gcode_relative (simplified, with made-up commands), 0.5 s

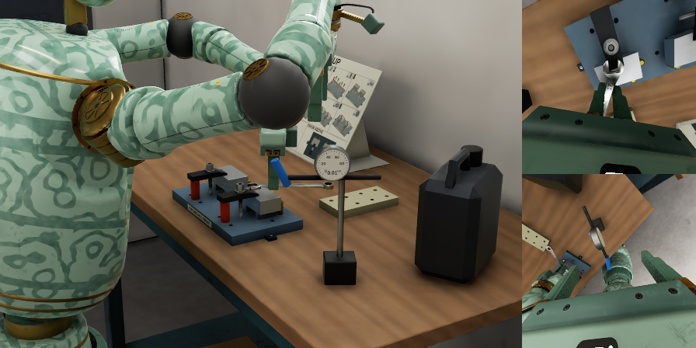R 397 -334 333, -1 0 -100, -61 -79 0, 110. L 471 -64 94, 0 1 -100, 54 84 1, 15. Base. Camera -329 -1454 716, 45 82 -35, 87 -49 -1

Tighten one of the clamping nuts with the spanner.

T2 G91 G1 X-9.7 Y1.4 Z1.0 A-0.4 B0.4 C0.0 S0.1
